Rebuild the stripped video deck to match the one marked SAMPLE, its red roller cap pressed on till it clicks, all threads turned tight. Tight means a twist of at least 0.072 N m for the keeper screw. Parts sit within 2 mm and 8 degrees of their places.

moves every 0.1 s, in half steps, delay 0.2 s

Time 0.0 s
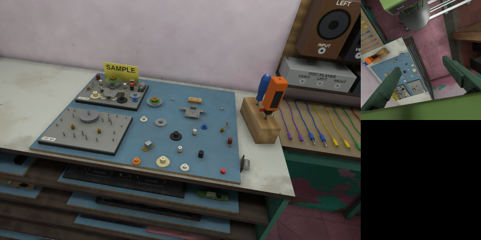C538 R561511311501600500474500403104e631359291

hold
R500502500
R500510500e500510500
R500520500e502522499
R500530500e504532498
R500538500e500538500
R500546500e494540501
R500550500e488540504
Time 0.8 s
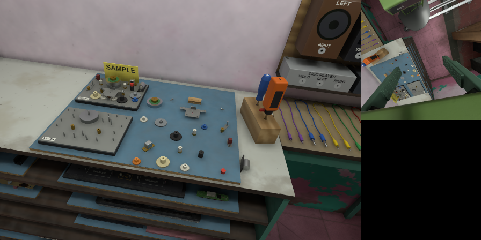C538 R561516311501600500474500403104e631363291

R500546500e494540501
R500540500e502540499
R500538500e502540499
R500540500e500540500
R500542500e498540501
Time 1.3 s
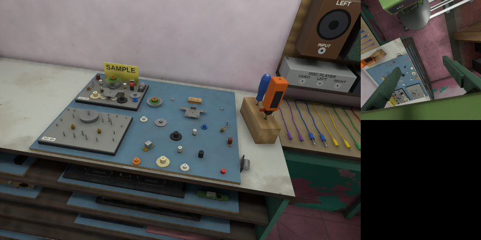C538 R561529311501600500474500403104e629374291

R500538500e502540499
R500538500e500540500
R500538500e500538500
R500538500e502538499
R500540500e500540500
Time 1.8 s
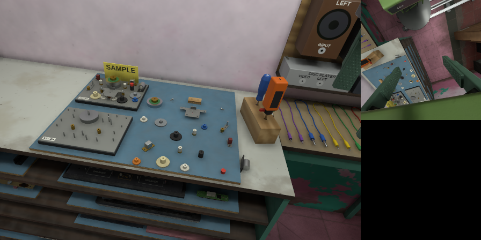C538 R561540311501600500474500403104e629386291

R500540500e500540500
R500538500e504540498
R500538500e502540499
R500538500e500540500
R498540501e500540500
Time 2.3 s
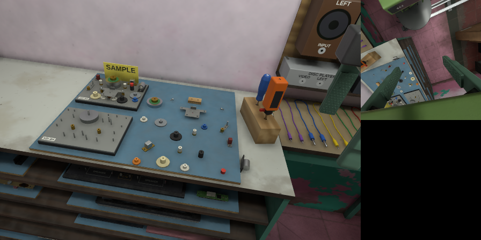C538 R561551311501600500474500403104e629397291

R500540500e500542500
R500540500e502540499
R500538500e502540499
R500534500e508540498
R500526500e513536495
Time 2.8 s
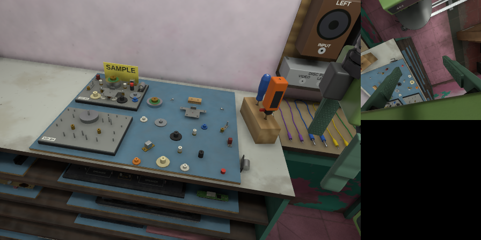C538 R560561311501600500474500403104e629408291

R500514500e510522497
R500506500
hold
hold
hold
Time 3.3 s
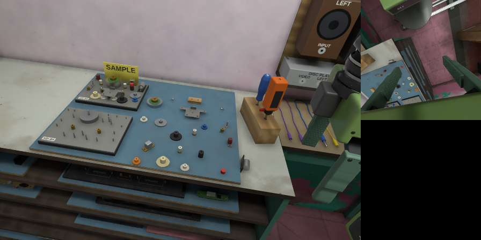C538 R560568311500600500474500403104e631415291

B500500499
B500502491
B500506478
B500511463
B499514450
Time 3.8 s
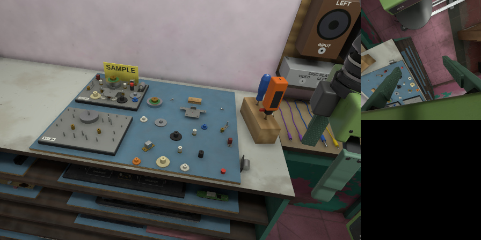C538 R561568312501600500472500404104e631415291

B499516440
B498518434
B496519430
B496520430
B495518433
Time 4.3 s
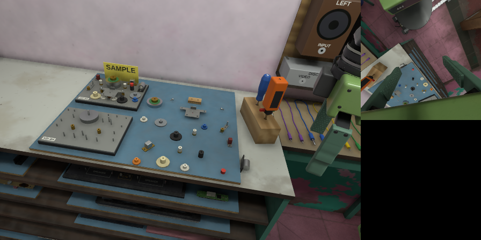C538 R567568322501600500455500411104e631415288

B495516439
B495513448
B495510460
B497506473
B499503488
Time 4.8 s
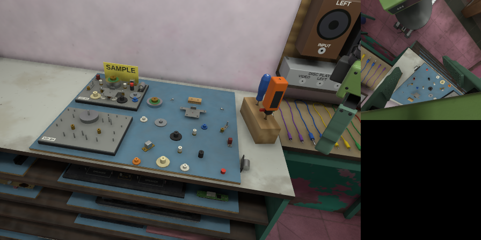C538 R579568332500600499434500425104e633415284

hold
hold
hold
hold
R488494504500498500460
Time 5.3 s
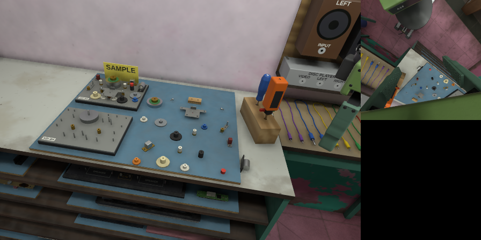C538 R582568334500600500431500428104e633415283

R473490510500496500460
R444494518500494500460
R416498529500492500460
R400500533500490500460
R400500533500488500460
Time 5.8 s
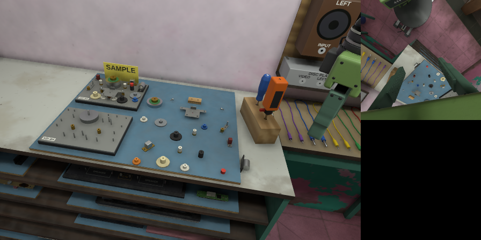C538 R572566337501600500433500426074e630416285

R401500535501488502469
R399502536501488502500
R400500533499488503500
R398500534499490503500
R400502533501490502500
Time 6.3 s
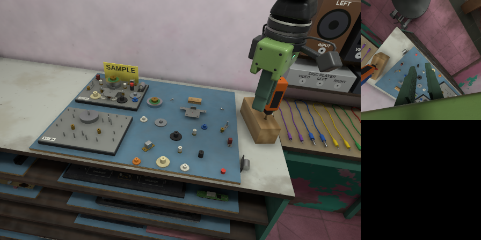C538 R544566346501600500442500419022e610419298

R400506533500488500500
R401512535500488500500
R401522535501490502500
R404534533501490502500
R410544530501490502500
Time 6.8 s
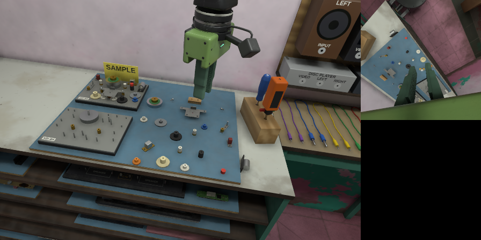C538 R516568356501600500451500413022e590426308

R418556528501490502500
R426566526501492502500
R434578524501494502500
R444588518501494502500
R456594515499494503500
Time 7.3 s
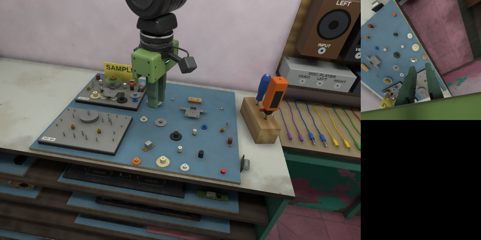C538 R493583363501600500459500409022e566438320

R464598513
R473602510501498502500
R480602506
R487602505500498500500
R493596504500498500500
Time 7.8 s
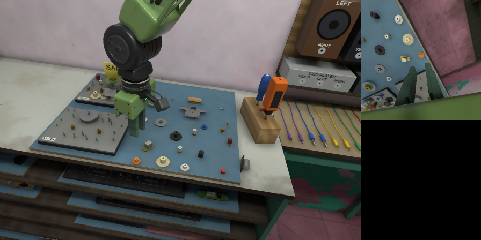C538 R482611367500600500462500407022e546455330

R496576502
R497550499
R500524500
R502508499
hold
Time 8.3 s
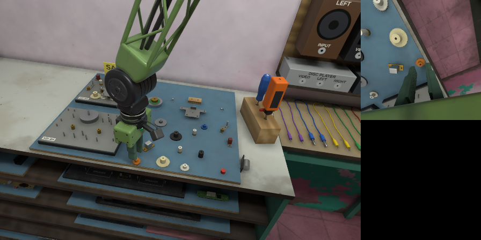C538 R480631367500600500463500407022e532468337

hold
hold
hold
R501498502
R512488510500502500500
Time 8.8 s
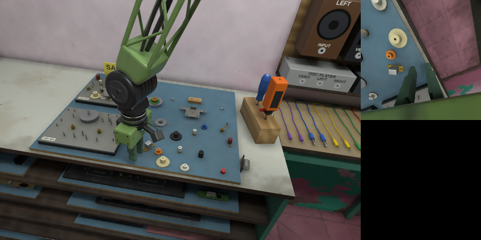C538 R480631367500600500463500407022e532469338

R529478521500506500500
R554484537500514500500
R568498550500518500500
R557512542500514500500
R536520524500508500500
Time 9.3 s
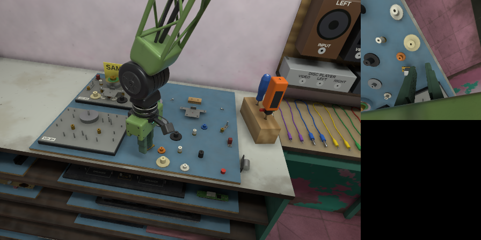C538 R489628374500600500456500410022e537466340

R515516510
hold
hold
R500500500
R501502502
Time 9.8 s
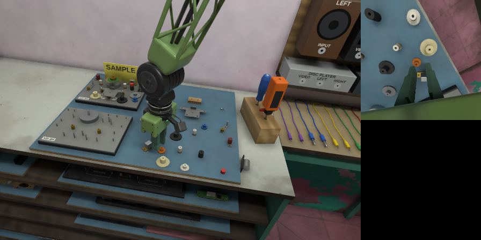C538 R496631379500600500452500412022e541466347

R505506504
R510512506
R511520508
R508526507
R505524504
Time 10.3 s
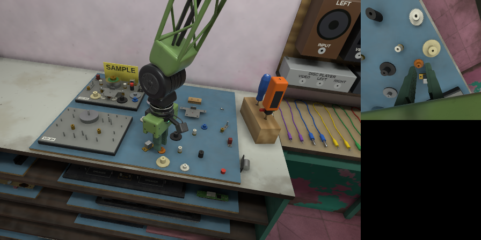C538 R497633380500600500452500412022e541467348

R503516501
hold
hold
hold
R498502501500500500478
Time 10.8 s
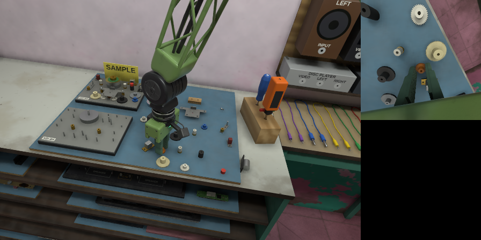C538 R498638380500600500452500412022e539470350

hold
R500500500
hold
hold
hold
R500496500
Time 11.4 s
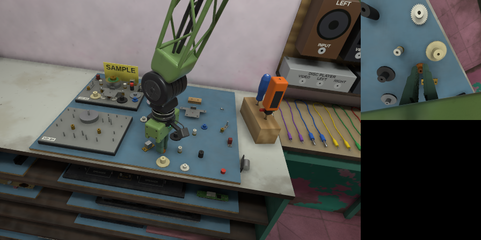C538 R498638380500600500452500412011e539470350

R498482501
R494464501
R472448503500498500500
R445446507500494500500
R423460509500492500500
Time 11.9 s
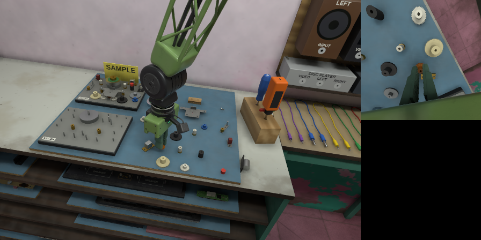C538 R497632381500600500452500412011e541468349

R411474511500490500500
R404488515500490500500
R403496513500490500500
R403500513500490500500
R404500515501490502500
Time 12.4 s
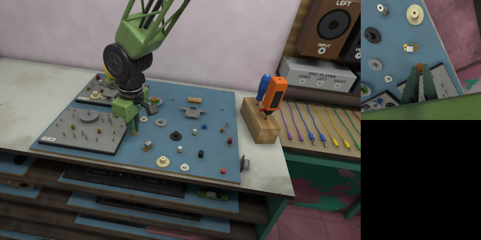C538 R473624384500600500460500409011e536469344

R404500515501490502500
R403502513501490502500
R406504511501490502500
R415508511501490502500
R442516510
